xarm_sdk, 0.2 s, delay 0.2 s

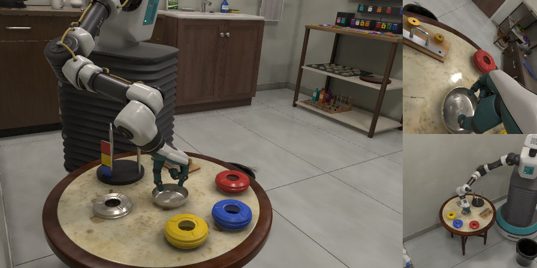R 444 -511 549, 2 -2 -100, 65 76 0, 26, tips 15 19 125, 16 76 125, 6 44 74, -10 40 66, -22 40 59. Base. Camera 755 -1259 1030, -28 88 -38, 94 33 6
arm.set_servo_cartesian([444.1, -511.5, 549.0, -179.9, 1.5, 139.4])
arm.set_gripper_position(231)
arm.move_thumb(15.2, 18.5, 124.5)
arm.move_index(15.5, 75.5, 125.3)
arm.move_middle(6.4, 43.8, 74.2)
arm.move_ring(-9.9, 40.4, 65.5)
arm.move_little(-21.6, 39.5, 59.3)
base.move(0.0, 0.0, 0.0)

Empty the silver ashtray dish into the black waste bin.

arm.set_servo_cartesian([442.6, -507.8, 551.0, -179.5, 2.8, 132.4])
arm.set_gripper_position(122)
arm.move_thumb(15.2, 27.0, 124.5)
arm.move_index(15.1, 65.2, 125.3)
arm.move_middle(6.3, 43.6, 74.8)
arm.move_ring(-9.9, 40.4, 65.1)
arm.move_little(-21.4, 39.6, 59.3)
